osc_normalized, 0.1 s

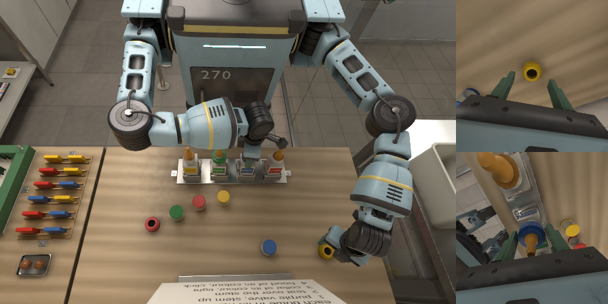R 301 59 146, 0 0 -100, 99 -12 0, 58. L 589 315 62, 0 0 -100, 65 76 1, 68. Base. Camera 678 -50 863, -48 5 -88, 2 100 4

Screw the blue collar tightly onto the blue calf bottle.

[0.000, 0.000, 0.000, 0.000, 0.000, 0.000, -0.05, 0.000, 0.000, 0.000, 0.000, 0.000, 0.000, -0.23, 0.000, 0.000, 0.000]
